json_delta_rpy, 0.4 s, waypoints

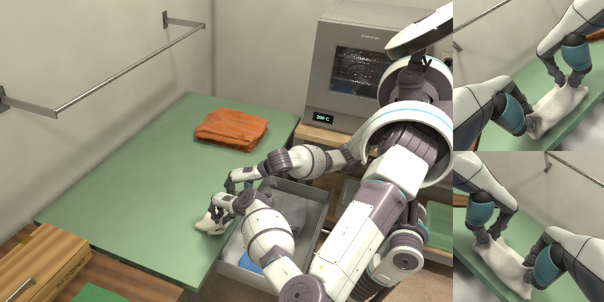R 563 82 889, 24 6 -97, 95 22 24, 7, tips 15 37 153, 29 60 154, 6 69 156. L 563 215 884, 23 -6 -97, -95 23 -23, 0, tips 25 -41 154, 30 -62 155, 6 -60 155. Base. Camera 107 1175 1938, 34 -75 -57, -91 -42 1

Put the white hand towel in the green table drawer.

{"right": {"position": {"x": -84.7, "y": 0.0, "z": -25.2}, "rotation": {"roll": 2.5, "pitch": -10.8, "yaw": -0.4}, "grip": 0.00, "thumb": {"thumb_x": 9.0, "thumb_y": 33.2, "thumb_z": -10.9}, "index": {"index_x": -0.9, "index_y": -18.8, "index_z": -8.4}, "middle": {"middle_x": 0.4, "middle_y": -13.3, "middle_z": -6.9}}, "left": {"position": {"x": -84.6, "y": 4.9, "z": -23.9}, "rotation": {"roll": -2.5, "pitch": -11.0, "yaw": 0.5}, "thumb": {"thumb_x": 0.2, "thumb_y": -31.8, "thumb_z": -11.9}, "index": {"index_x": -1.2, "index_y": 20.9, "index_z": -9.4}, "middle": {"middle_x": 0.3, "middle_y": 7.9, "middle_z": -5.2}}, "base": {"forward": 0.0, "left": 0.2, "turn_left": 0.0}}
